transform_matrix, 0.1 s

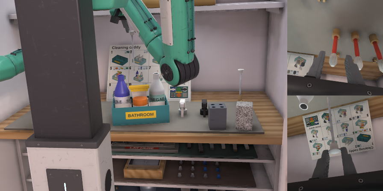R 475 -54 1177, 67 -5 -74, 7 100 -1, 24. L 504 232 944, 43 -3 -90, 6 100 -1, 40. Base. Camera -858 -316 1287, 95 16 -28, 15 -99 -5
right matrix: -0.741 0.070 0.667 0.475 0.048 0.998 -0.052 -0.054 -0.669 -0.007 -0.743 1.177; gripper: 0.024
left matrix: -0.903 0.055 0.425 0.504 0.048 0.998 -0.028 0.232 -0.426 -0.005 -0.905 0.944; gripper: 0.040
base: 0.000 0.000 0.000

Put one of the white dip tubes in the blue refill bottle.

right matrix: -0.742 0.068 0.667 0.469 0.048 0.998 -0.047 -0.011 -0.669 -0.003 -0.743 1.175; gripper: 0.022
left matrix: -0.903 0.056 0.425 0.504 0.048 0.998 -0.028 0.232 -0.426 -0.005 -0.905 0.944
